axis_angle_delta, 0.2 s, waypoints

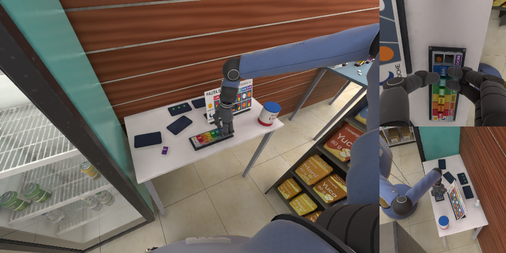R 652 -312 33, 0 0 -100, -98 -19 0, 13, tips 0 -17 156, 15 18 159, -15 18 159. Base. Camera 134 -24 685, 66 -14 -74, -21 -98 0

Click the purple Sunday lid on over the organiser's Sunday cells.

position: -0.5 3.0 0.7; rotation: 0.02 0.01 -1.00 3.0; gripper: 2.2; thumb: 0.0 -0.6 0.2; index: 0.0 0.4 0.1; middle: 0.0 0.4 0.1
base: 0.0 0.0 0.0
